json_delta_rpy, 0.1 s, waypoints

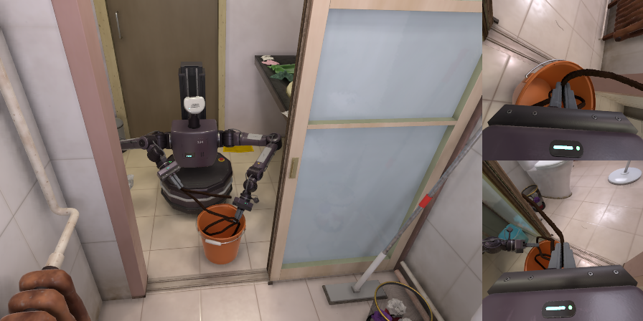R 580 -78 560, 59 57 -57, 56 -80 -20, 4. L 593 215 305, 56 -43 -70, 16 -78 60, 4. Camera 1818 22 1556, -82 13 -56, 13 99 4

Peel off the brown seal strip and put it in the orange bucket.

{"right": {"position": {"x": 4.4, "y": 3.6, "z": -50.8}, "rotation": {"roll": -0.7, "pitch": 0.1, "yaw": 4.1}, "grip": 0.00}, "left": {"position": {"x": -14.2, "y": 27.4, "z": -15.5}, "rotation": {"roll": 5.8, "pitch": 12.1, "yaw": 0.5}, "grip": 0.00}}
